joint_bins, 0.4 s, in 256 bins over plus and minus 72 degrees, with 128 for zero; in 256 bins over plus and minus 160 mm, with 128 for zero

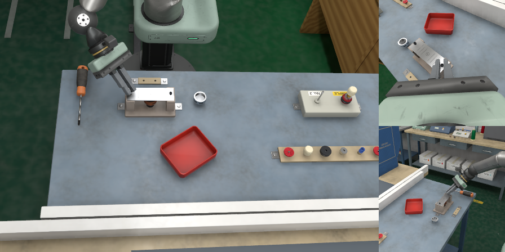R joints 27 17 -5 109 62 59 67, 552 -123 87, 54 54 -65, 70 -71 0, 8. Torso joints 351. Base. Camera 1269 -106 1067, -51 13 -85, 7 99 10

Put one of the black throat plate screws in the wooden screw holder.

128 120 127 137 127 128 128 1 128 128 128 128
